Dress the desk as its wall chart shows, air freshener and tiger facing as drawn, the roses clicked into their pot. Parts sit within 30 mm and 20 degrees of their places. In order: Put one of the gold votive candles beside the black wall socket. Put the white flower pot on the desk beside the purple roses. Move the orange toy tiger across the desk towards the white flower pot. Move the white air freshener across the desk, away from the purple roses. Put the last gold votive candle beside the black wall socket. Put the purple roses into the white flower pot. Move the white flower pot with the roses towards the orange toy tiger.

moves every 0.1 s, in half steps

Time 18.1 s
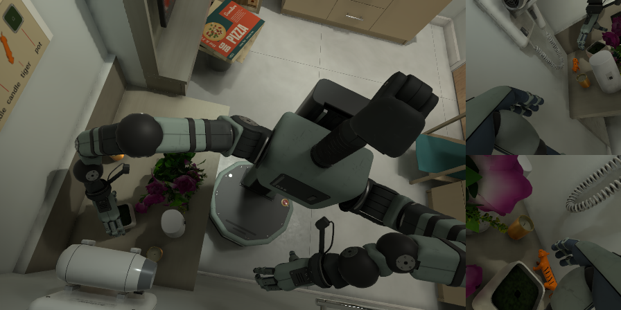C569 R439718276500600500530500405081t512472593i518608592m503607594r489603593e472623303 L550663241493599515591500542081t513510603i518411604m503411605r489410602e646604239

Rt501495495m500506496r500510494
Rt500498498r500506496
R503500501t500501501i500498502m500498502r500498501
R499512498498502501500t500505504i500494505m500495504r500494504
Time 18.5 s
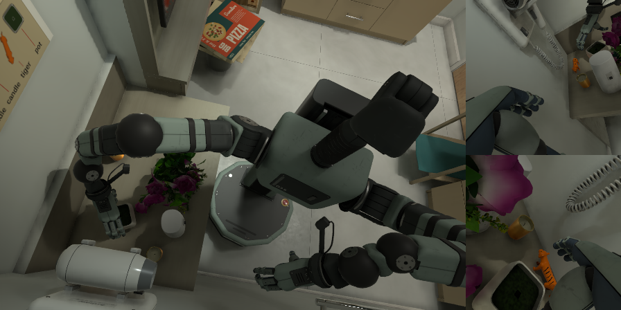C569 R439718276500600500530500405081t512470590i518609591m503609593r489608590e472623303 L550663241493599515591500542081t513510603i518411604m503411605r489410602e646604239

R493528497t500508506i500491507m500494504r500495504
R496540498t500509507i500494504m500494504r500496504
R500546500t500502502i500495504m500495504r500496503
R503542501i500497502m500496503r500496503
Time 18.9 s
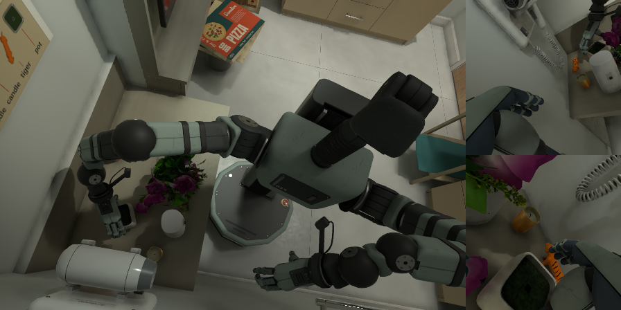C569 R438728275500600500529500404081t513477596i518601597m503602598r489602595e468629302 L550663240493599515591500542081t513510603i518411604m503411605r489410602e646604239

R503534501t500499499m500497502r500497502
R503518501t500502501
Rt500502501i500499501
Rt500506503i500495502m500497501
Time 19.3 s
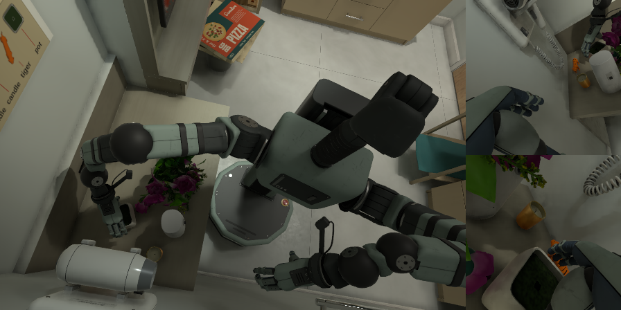C569 R438731275499600500529500404081t513478597i518599598m503600599r489600596e466633302 L550663241493599515591500542081t513510603i518411604m503411605r489410602e646604239

Rt500502501i499500500m500500501
Ri500499501m500499501r500498501
Rt500503502i500497503m500496503r500494503
R501500502499500498500t500506504i500492505m500492504r500491505
Rt500509505i500489505m500490504r500489505
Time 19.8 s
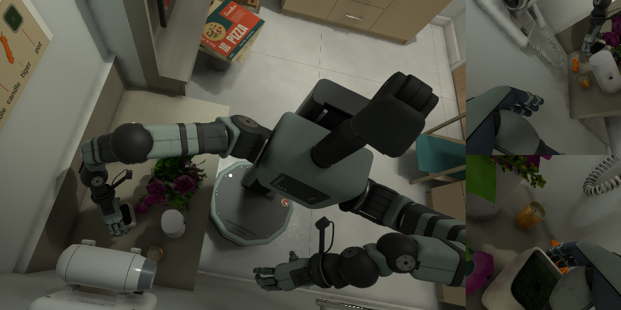C569 R438731275500600499529499404081t512482600i518595601m503595602r490595599e466633302 L550663240493599515591500542081t513510603i518411604m503411605r489410602e646604239

R504502502t500509504i500489504m500489503r500489503
Rt500508503i500489502m500489502r500490501
R503500501t500508502i500503499m500490501r500490500
R501502502t500509501m500499500r500501500
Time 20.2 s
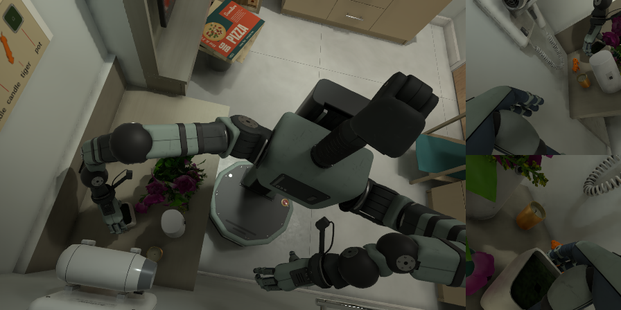C569 R438732275500600499530499404080t512491604i518584605m503584605r490584602e466633302 L550663240493599515591500542081t513510603i518411604m503411605r489410602e646604239

Rt500503501i500495501m500499500r500498501
R502502503t500515503i500484503m500495501r500496501
R503502501t500526502i500477503m500489500r500494501
Rt501531502i500481502m500488500r500494501
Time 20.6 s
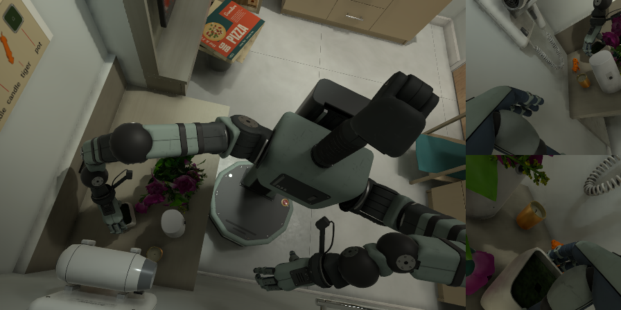C569 R438732275500600499530499404077t512493604i518583605m503583605r489584602e466634302 L550663241493599515591500542081t513510603i518411604m503411605r489410602e646604239

R501500502t501534502i499479500m500486499r500494501
R496488501t501534502
R489476495
R487464492t500534502
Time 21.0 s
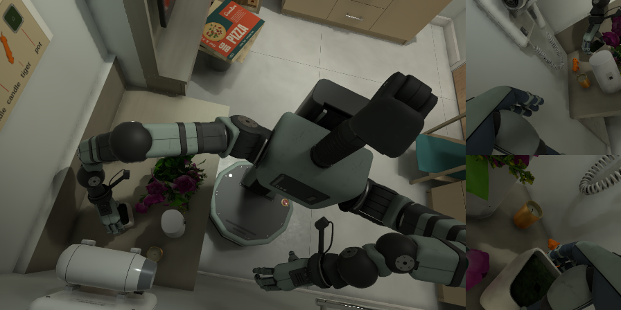C569 R436730274500600499529499404077t513493604i517582605m503583605r489583602e466633303 L549663240493599515591500542081t513510603i518411604m503411605r489410602e646604239

R489458491
R496470493
hold
Rt498534502
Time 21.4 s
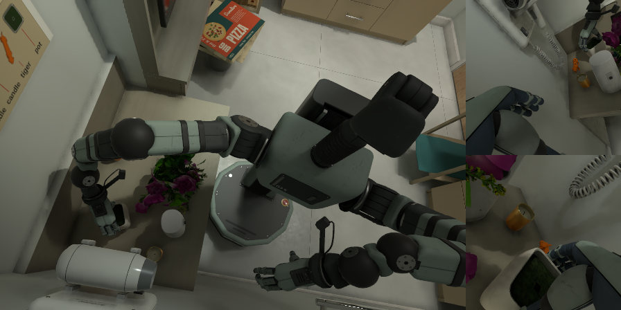C569 R435725273500600499529499404077t513493604i517582605m503583605r489583602e467630304 L550663240493599515591500542081t513510603i518411604m503411605r489410602e646604239

R501498502
R499494503
R493474504
R485452510
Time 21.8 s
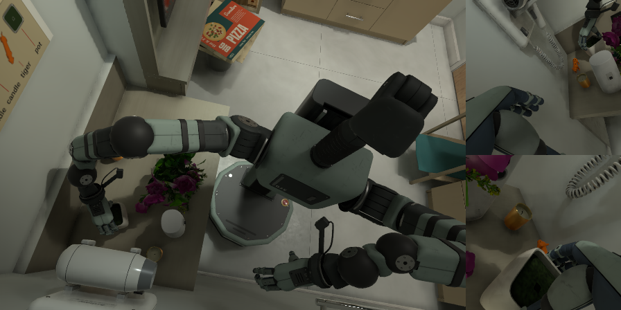C569 R433722274500600499529499404077t513493604i517582605m503583605r489583602e467630304 L550663240493599516591500542081t513510603i518411604m503411605r489410602e646604239

R473432518
R467416522501498502500
R471406532501496502500
R483404543500496500500
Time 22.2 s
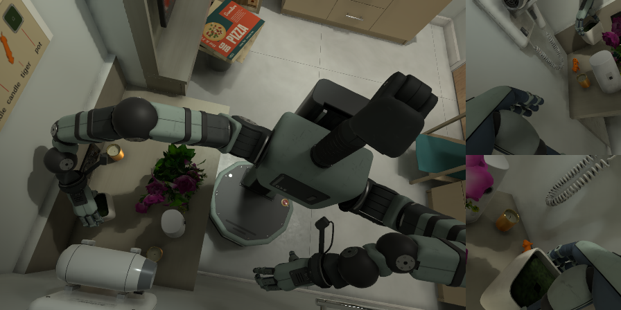C569 R427704279500600500531500405077t513493604i517582605m503583605r489583602e469624312 L550663240493599516591500542081t513510603i518411604m503411605r489410602e646604239

R500408553500494500500
R515414562500494500500t498534502i501480501r501495500e523460557
R531424571500494500500e532456551
R544436576500492500500e537458540
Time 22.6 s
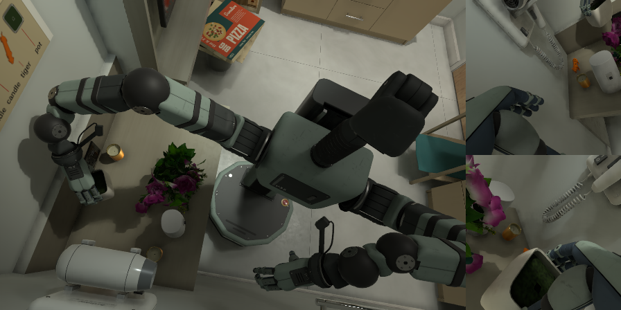C569 R430687294500600499535499406077t512493604i518582605m503583605r490583602e474615324 L550663241493599515591500542081t513510603i518411604m503411605r489410602e646604239

R554448577501492502500e544456538
R559458578500494500500e550456539
R568468580500494500500e548462528
R572476579500494500500e542468508
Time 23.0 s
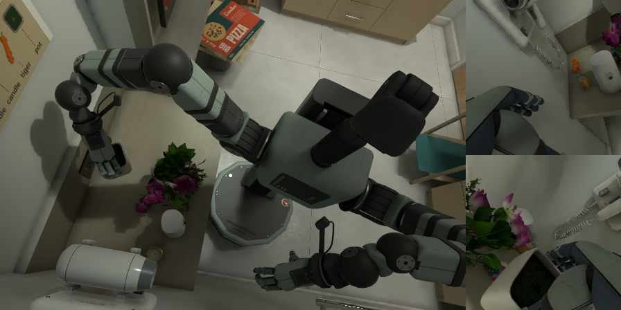C569 R443680311499600499539499408077t512493604i518582605m503583605r490583602e485606331 L550663241493599516591500542081t513510603i518411604m503411605r489410602e646604239

R574484578500494500500e534476497
R576490577500494500500
R577498576503492501500
R579502575503492501500
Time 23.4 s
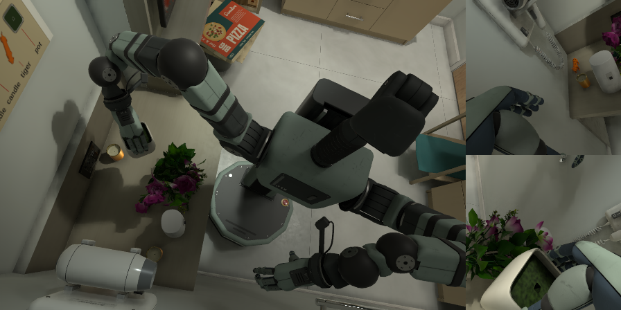C569 R459679328499600499544500410077t512493604i518582605m503583605r490583602e492601330 L550663241493599515591500542081t513510603i518411604m503411605r489410602e646604239

R579506575500494500500
R578512573500494500500e514492503
R577520571502494499500t500533502i499480501r500494501e511494502
R578528570502492499500e503498501
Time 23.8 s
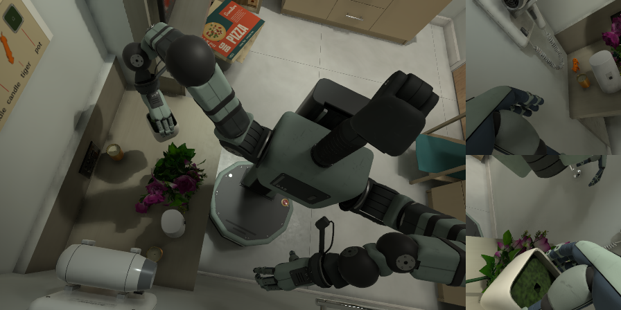C569 R475683344499600499548500412077t512493604i518582605m503583605r490583602e495599330 L550663241493599515591500542081t513510603i518411604m503411605r489410602e645604239

R578538566502492499500e479510494
R574548561502494499500
R568560555503494501500
R564570549503494501500e418564507
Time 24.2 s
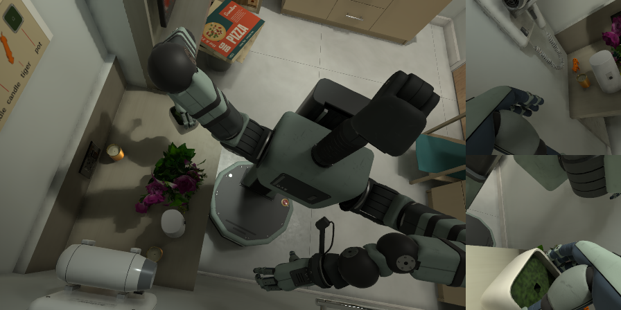C569 R490695356498600499552500414077t512493604i518582605m503583605r489583602e486604330 L550663240493599516591500542081t513510603i518411604m503411605r489410602e645604238

R554580538502494499500e420576520
R545586528502494499500e425584528
R534584515e437584528
R523578506501496502500e449580524
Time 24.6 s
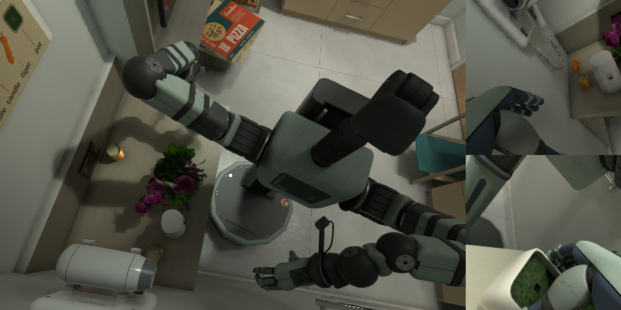C569 R498714361499600499555500416077t512493604i518582605m503583605r489583602e470622336 L550663241493599515591500542081t513510603i518411604m503411605r489410602e645604238

R515570497e465568519
R510564493
R507556496
R505546497t501533502m501486500e488534515
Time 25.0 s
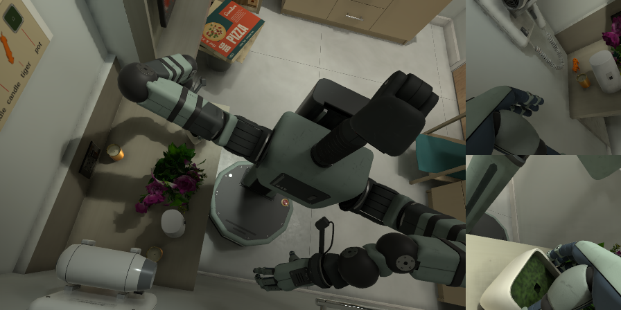C569 R500728360499600499556500417077t512493604i518582605m503583605r489583602e464634340 L550663240493599515591500542081t513510603i518411604m503411605r489410602e646604238

R503532498e488534508
R503520501e491524504
R503508501
hold
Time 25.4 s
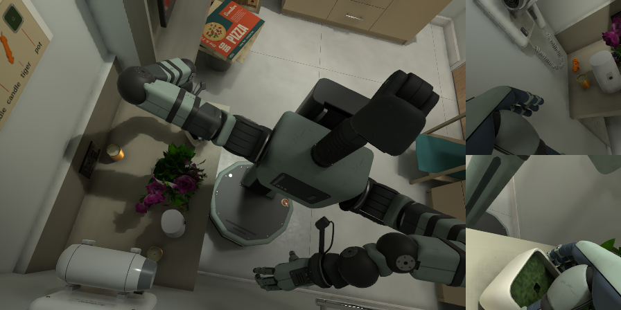C569 R500732360499600499556500417077t513493604i518582605m504583605r489583602e462639342 L550663241493599515591500542081t513510603i518411604m503411605r489410602e645604238

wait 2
R503500501t500525503i499485501m500490500r500496500
Rt500508502i500495501m500497500r500499500
R503498501500500500500t500499500i500501500m500501500r500501500
R503496501
Rt500501500i500501500m500501500r500501500
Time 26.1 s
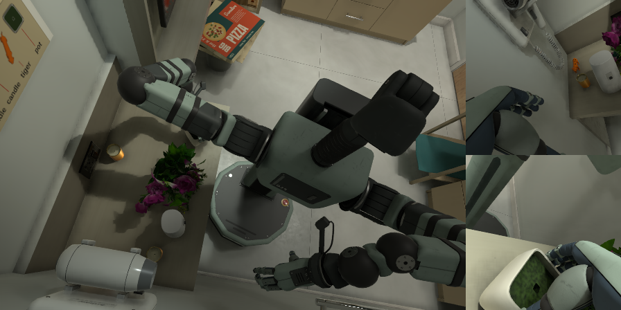C569 R500732360499600499556500417081t513490603i517584605m503584605r489584602e463639342 L550663241493599515591500542081t513510603i518411604m503411605r489410602e645604238

R503492501t500501500i500501500m500501500r500501500
R503474501t500498498i500503500m500503500r500503500
R502454499t499491495i500507499m500509498r500509498
R495434489500502500500t500491496i500509497m500509498r500510498
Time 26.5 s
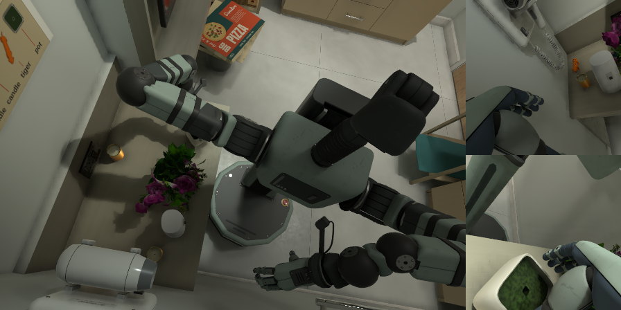C569 R500725359499600499556500417081t513486601i518589604m503590605r489589601e463636339 L550663241493599515591500542081t513510603i518411604m503411605r489410602e645604238

R489424476500506500500t500494497r500507498
R481418460500510500500t500499500m500503499e537420447
R474418450500512500500i500501499e560398446
R469418443499514498500t500502501e573400447
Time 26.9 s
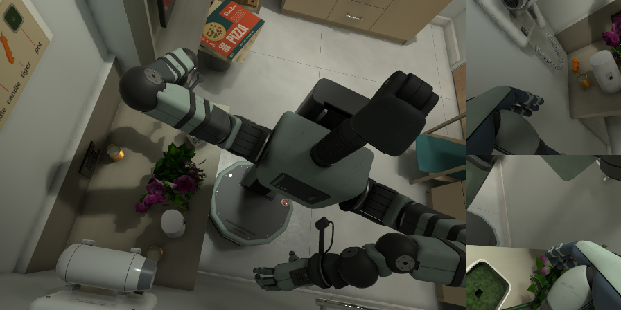C569 R494707350499600500549501413081t512483600i518594602m503594603r489594600e471619327 L550663240493599515591500542081t513510603i518411604m503411605r489410602e645604238

R470420441499514498500t500502501e576416449
R468424437499512498500e590420459
R463430433500512500500e591432468
R461434430498514501500e593442481
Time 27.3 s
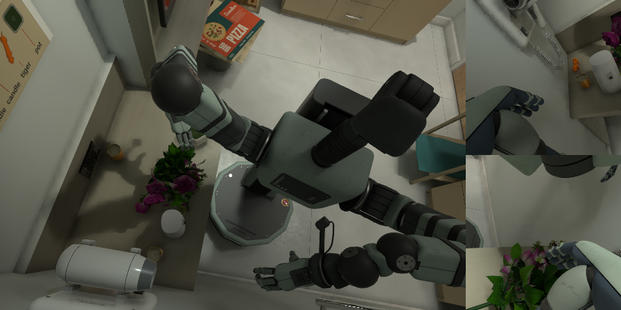C569 R486691335499600500540501408081t512485601i518594602m503594603r489594600e490602317 L550663240493599515591500542081t513510603i518411604m503411605r489410602e645604239

R461440427498514501500e589452493
R459446424500514500500
R456454419499514498500
R453464416499514498500e541486504
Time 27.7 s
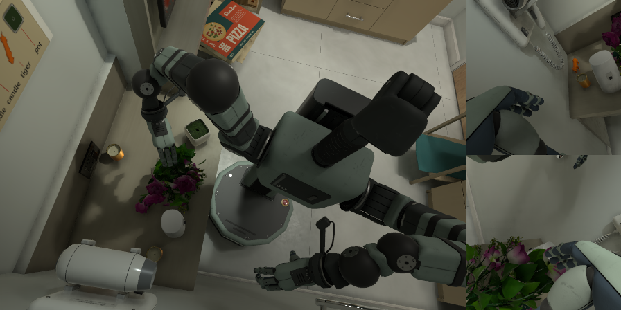C569 R477680318500600500531500405081t512485601i518594602m503594603r489594600e505594315 L550663240493599515591500542081t513510603i518411604m503411605r489410602e645604239

R451472412498514501500e528490503
R450482411498514501500
R452494410497514499500
R450508411497514499500
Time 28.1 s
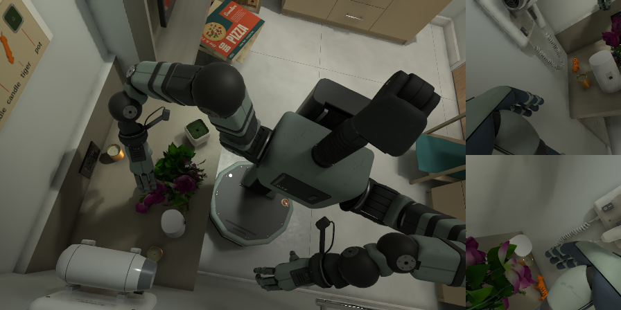C569 R466676298500600500521500402081t512485601i518594602m503594603r489594600e508594313 L550663240493599515591500542081t513510603i518411604m503411605r489410602e645604239

R450518411500516500500
R451528412500516500500
R453536416498514501500
R454546420498514501500
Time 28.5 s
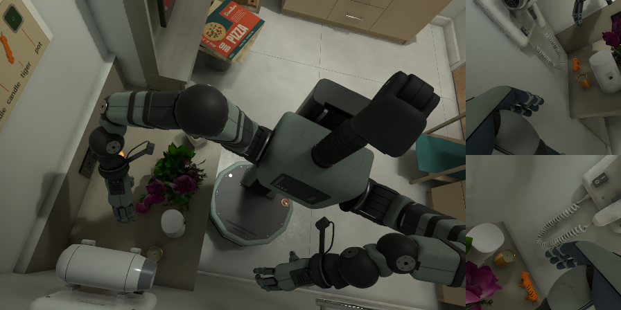C569 R455683279500600500511500401081t512485601i518594602m503594603r489594600e501598305 L550663240493599515591500542081t513510603i518411604m503411605r489410602e645604239

R454556425498514501500
R457564428498514501500
R459570431498514501500
R462574436500514500500e459554450
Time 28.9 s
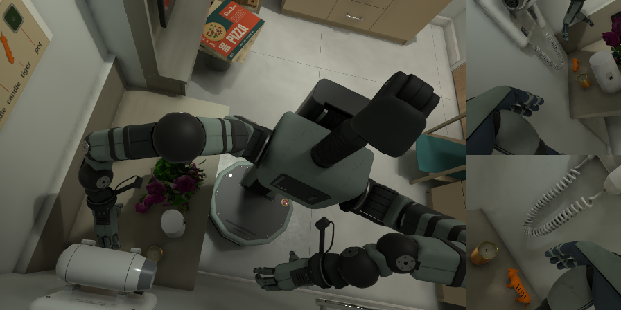C569 R446696262501600500501500400081t512485601i518594602m503594603r489594600e492606296 L550663240493599515591500542081t513510603i518411604m503411605r489410602e645604239

R464578440501516502500
R467584443499516503500
R467586447498514501500
R470584455498514501500
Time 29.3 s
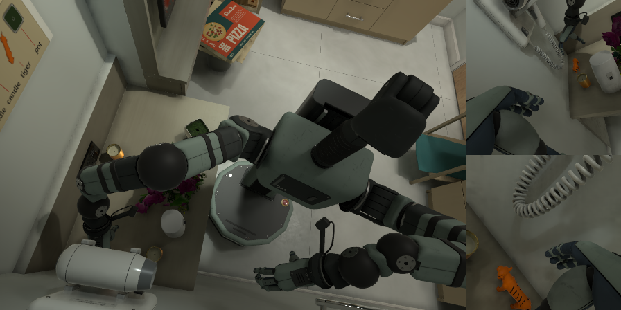C569 R439714249501600500491500400081t512485601i518594602m503594603r489594600e484619286 L550663240493599515591500542081t513510603i518411604m503411605r489410602e646604239

R473578460498514501500
R479564468501510502500
R486548478501508502500
R493526490
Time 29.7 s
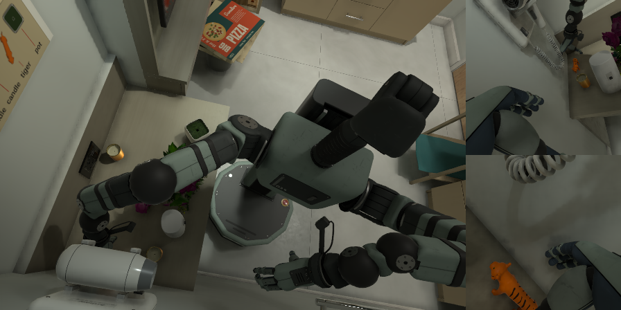C569 R435726243501600501483501401081t512485601i518594602m504589604r489594600e480630281 L550663241493599515591500542081t513510603i518411604m503411605r489410602e646604239

hold
Rm499506498
Rm499508498
R499502496t500502501i500499501m499498501r500498501
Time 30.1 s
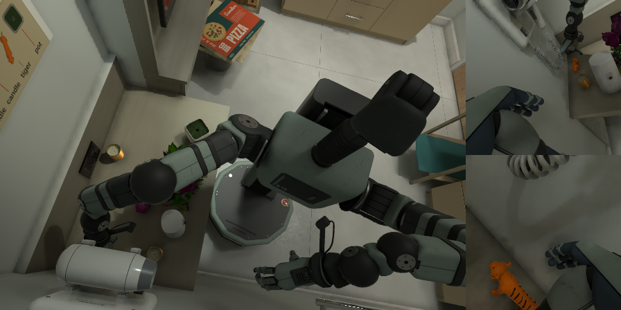C569 R435727243500600500483500401081t512485601i518594602m504589604r489594600e479631281 L550663241493599515591500542081t513510603i518411604m503411605r489410602e645604239

R494514492t500505503i500496503m499493501r500494502
R491530489501502502500t500508504i500492504m500490501r500491502
R493546490t500510503i500490503m500495500r500490501
R498554494t500511502i500489502m500497500r500490500
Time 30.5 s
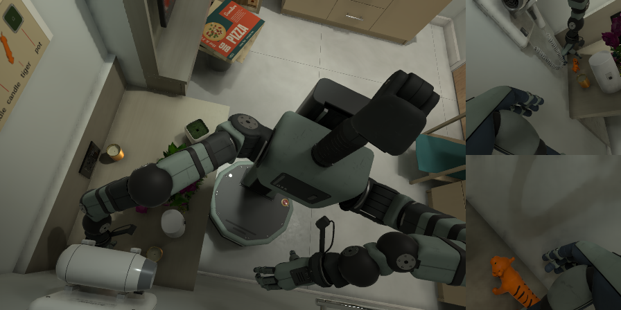C569 R433734241499600499482499402074t513494604i518585605m504576606r489584602e477636280 L550663241493599515591500542081t513510603i518411604m503411605r489410602e645604239

R501552494i500490500m500499499r500495500
R501540497i500496500m500500499r500495500
R502522496t500503500i500497500r500496500
Rt500503500i500498500
